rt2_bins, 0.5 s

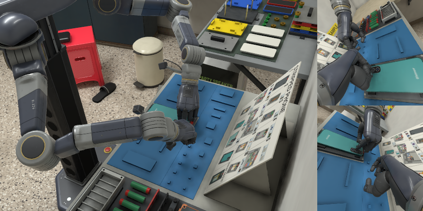R 519 -95 49, -6 8 -99, 35 94 6, 12, tips 18 28 107, 18 66 108, 6 43 74, -10 41 66, -21 39 60. L 476 19 35, -6 -9 -99, -34 94 -6, 0, tips 21 -44 80, 18 -46 124, 6 -44 74, -10 -40 66, -22 -39 60. Base. Camera 798 -706 834, -36 64 -67, 89 46 -5

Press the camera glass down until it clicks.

0 120 126 132 128 128 123 162 125 114 135 126 145 138 128 128 128 128 128 128 128 128 128 128 129 138 128 128 128 255 128 128 128 128 127 129 128 128 128 128 128 128 128 128 128 128 128 128
